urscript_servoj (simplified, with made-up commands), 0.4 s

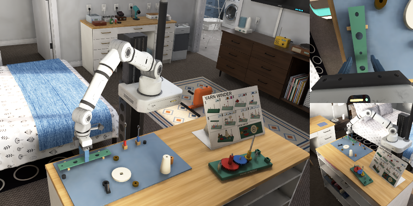R joints 62 55 79 0 45 -152, 360 -566 905, 0 0 -100, 100 -1 0, 57. Torso joints 594. Base. Camera 1436 -959 1811, -71 52 -47, 56 83 8
servoj([1.0842, 0.9636, 1.3850, 0.0034, 0.7923, -2.6460])
rq_move(123)
set_torso([0.594])
set_base([0.000, 0.000, 0.0000])

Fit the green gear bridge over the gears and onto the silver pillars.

servoj([1.0844, 0.9879, 1.3852, 0.0036, 0.7665, -2.6464])
set_base([0.000, 0.000, -0.0004])
